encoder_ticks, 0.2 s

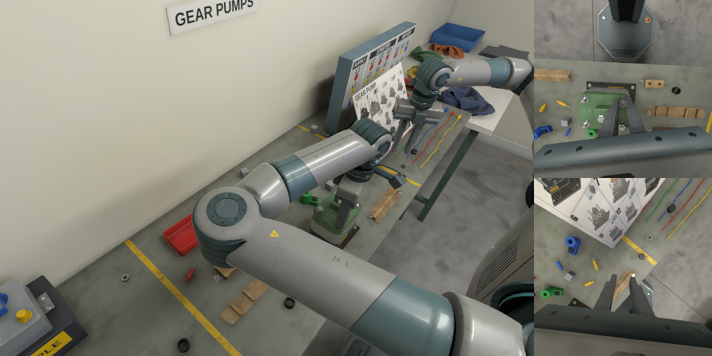R joints 102 74 -94 130 -83 93 -64, 438 -383 171, 0 0 -100, -87 -50 0, 30. L joints 92 18 -85 124 94 -93 -63, 430 4 160, 0 -1 -100, -19 98 -1, 16. Torso joints 714. Base. Camera 271 525 777, 45 -56 -69, -76 -65 4
3210,2886,974,3524,1102,3110,1323,30,3097,2251,1078,3454,3123,991,1333,16,714,0,0,2048

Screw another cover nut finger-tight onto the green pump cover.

3210,2885,974,3523,1103,3110,1323,30,3085,2251,1087,3454,3114,977,946,0,713,0,0,2048
